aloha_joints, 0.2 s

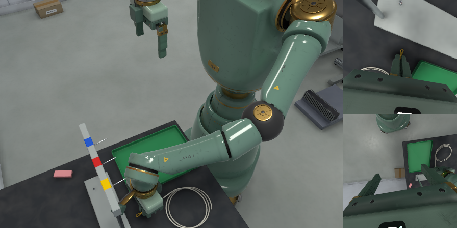R joints 127 10 -98 94 -93 103 -132, 412 14 342, 0 0 -100, 0 100 0, 110. L joints 76 29 -86 53 101 -84 -129, 614 285 18, 8 1 -100, 3 -100 -1, 4. Torso joints 329. Camera 732 603 813, -36 -55 -76, -84 55 0
[1.333, 0.512, -1.494, 0.918, 1.756, -1.461, -2.254, 0.04, 2.213, 0.172, -1.719, 1.638, -1.629, 1.803, -2.297, 1.00, 0.329]

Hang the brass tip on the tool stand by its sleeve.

[1.372, 0.659, -1.537, 1.219, 1.669, -1.390, -2.108, 0.00, 2.213, 0.172, -1.719, 1.640, -1.629, 1.802, -2.295, 1.00, 0.330]
